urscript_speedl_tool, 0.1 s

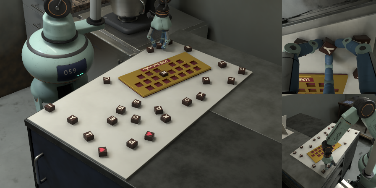R 119 1011 1899, -1 100 1, 99 1 15, 30, tips 0 -23 146, 19 11 146, -21 12 146. Base. Camera 1962, 2 56 83, 100 -3 0

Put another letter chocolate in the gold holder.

speedl(in_tool([0.000, 0.000, 0.000, 0.00, 0.00, 0.00]), a=5)
rq_move(228)
set_thumb([0.000, 0.000, 0.000])
set_index([0.000, 0.000, 0.000])
set_middle([0.000, 0.000, 0.000])
set_base([0.000, 0.000, 0.00])
